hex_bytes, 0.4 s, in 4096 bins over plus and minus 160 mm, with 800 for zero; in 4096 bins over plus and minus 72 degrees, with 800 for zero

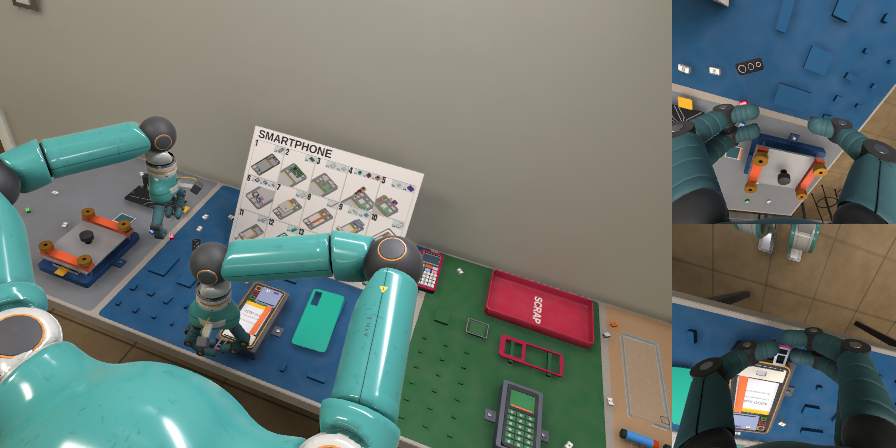R -154 838 576, -2 100 -4, -100 -2 4, 6, tips 0 -14 130, 12 5 130, -12 13 131. L -310 773 857, -2 100 -4, -8 -4 -100, 47, tips 0 33 130, 12 -32 131, -12 -32 131. Base. Camera 881, 6 65 76, 100 -9 0

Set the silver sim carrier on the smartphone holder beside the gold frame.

7F68078788087F87FAFFF8008008008008008008008008008008008008008008009F4800800800800800800800800800800800800
